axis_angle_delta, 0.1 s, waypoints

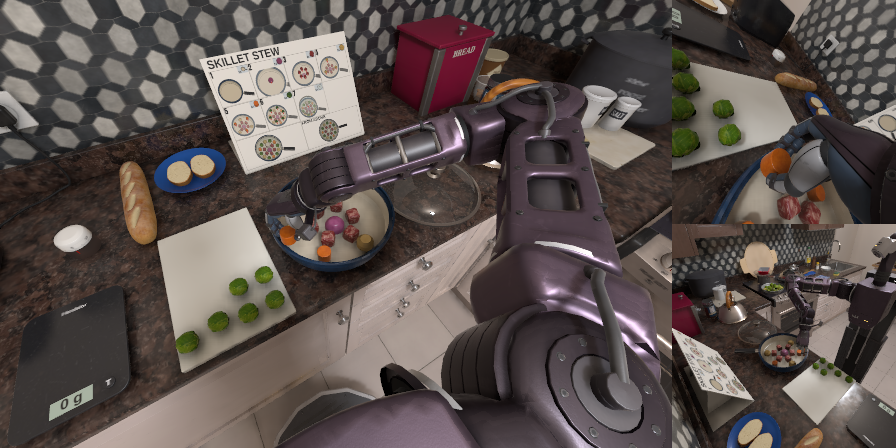R 442 -113 103, 0 1 -100, 81 58 1, 26, tips 12 19 104, 21 57 106, 5 57 105, -8 34 49, -18 34 44. Base. Camera 116 -40 538, 54 -30 -79, -50 -87 0

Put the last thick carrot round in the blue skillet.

position: 0.9 -8.4 -0.1; rotation: -0.08 0.08 -0.99 5.7; gripper: 1.1; thumb: 0.1 0.9 -0.2; index: -0.2 -0.5 -0.2; middle: 0.0 -0.4 -0.1; ring: 0.0 0.1 -0.1; little: 0.0 0.0 0.0
base: 0.0 0.0 0.0
